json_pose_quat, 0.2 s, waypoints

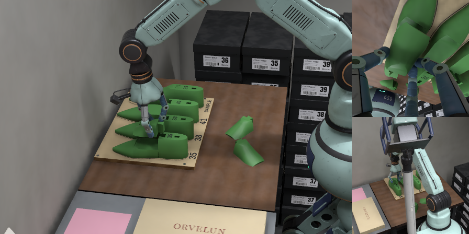R 505 61 906, -15 -3 -99, 2 -100 3, 36, tips 0 -49 147, 8 13 148, -9 12 148. Base. Camera 113 1403 1858, 20 -81 -56, -98 -21 -4
{"arm": {"position": [0.505, 0.061, 0.906], "rotation": [0.013, 0.997, 0.008, -0.075], "gripper": 0.036, "thumb": [0.000, -0.049, 0.147], "index": [0.008, 0.013, 0.148], "middle": [-0.009, 0.012, 0.148]}, "base": [0.000, 0.000, 0.000]}

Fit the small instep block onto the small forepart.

{"arm": {"position": [0.504, 0.062, 0.903], "rotation": [0.019, 0.997, 0.010, -0.069], "gripper": 0.022, "thumb": [0.000, -0.015, 0.138], "index": [0.002, -0.009, 0.140], "middle": [-0.004, -0.009, 0.141]}}
